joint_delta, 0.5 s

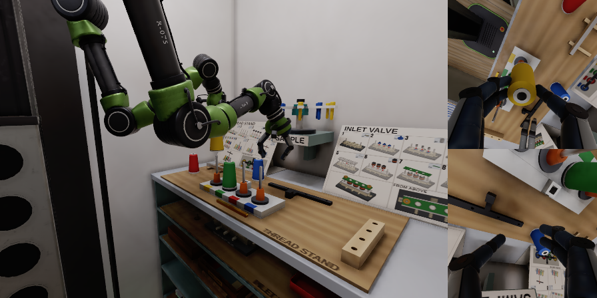R joints -8 11 100 -23 -83 -112, 597 -162 163, 17 26 -95, -55 83 13, 55, tips 0 -36 145, 12 36 146, -12 36 146. L joints -36 10 119 -35 -103 -137, 463 16 257, 0 0 -100, 92 39 0, 35, tips 0 27 145, 12 -25 147, -12 -26 146. Torso joints 757. Base. Camera -43 -630 327, 63 75 -18, 76 -64 -1

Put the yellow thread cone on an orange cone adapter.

R500500499499501500500i500500500m500500500 L492493491500507514485t500484495i500513496m500513496 B500500500
